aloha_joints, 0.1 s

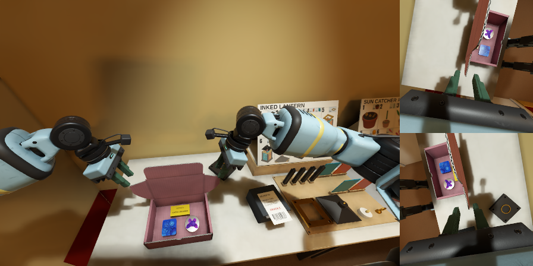R joints 102 41 -79 111 92 -81 -22, 456 -117 987, 0 30 -95, 100 0 0, 31. L joints 96 52 -71 111 94 -85 -34, 461 200 986, -1 -30 -95, -100 1 1, 30. Torso joints 452. Base. Camera 173 -11 1380, 79 -9 -61, -12 -99 0
[1.667, 0.913, -1.238, 1.930, 1.633, -1.489, -0.588, 0.27, 1.777, 0.723, -1.377, 1.930, 1.601, -1.415, -0.380, 0.28, 0.452, 0.000, 0.000, 0.000]

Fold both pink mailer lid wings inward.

[1.669, 0.906, -1.236, 1.909, 1.622, -1.485, -0.587, 0.27, 1.779, 0.698, -1.373, 1.878, 1.609, -1.423, -0.425, 0.28, 0.452, -0.009, 0.003, -0.009]
